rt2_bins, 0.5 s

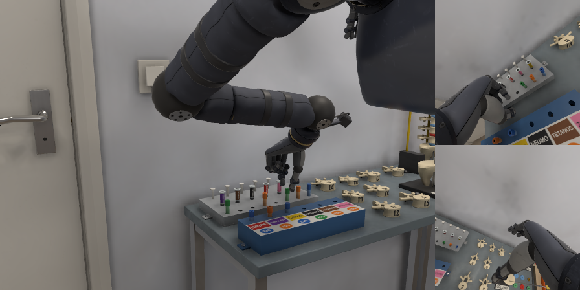R 529 -205 438, 0 0 -100, 100 0 0, 96, tips 15 -12 123, 21 106 124, 4 106 125, -13 107 122, -28 104 102. L 487 25 72, 5 1 -100, -98 -17 -5, 11, tips 15 -29 125, 15 -65 126, 7 -44 74, -10 -40 66, -21 -39 59. Camera -328 466 367, 93 -30 -21, -31 -95 -2

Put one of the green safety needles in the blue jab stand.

0 128 128 128 128 128 128 0 128 128 128 128 128 128 128 128 128 128 128 128 128 128 128 173 104 116 128 128 128 227 128 128 128 128 128 128 128 128 128 128 128 128 128 128 128
